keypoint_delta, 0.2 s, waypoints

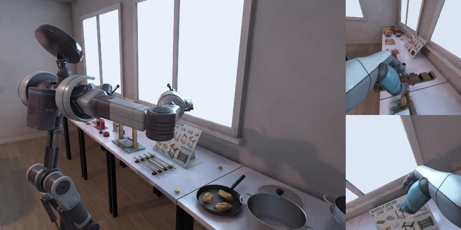R 68 339 1476, -19 57 80, 97 0 22, 46, tips 21 25 153, 29 91 155, 5 91 155. L -477 437 1898, 45 82 37, 64 0 -77, 22, tips 22 -38 153, 31 -79 154, 6 -80 154. Base. Camera 1577, 1 26 97, 100 -3 0

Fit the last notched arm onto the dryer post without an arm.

R500501500496500499505500501t500499500m500500500 L500505500492500512511500490t504472490i498519494m500509497 B500500500
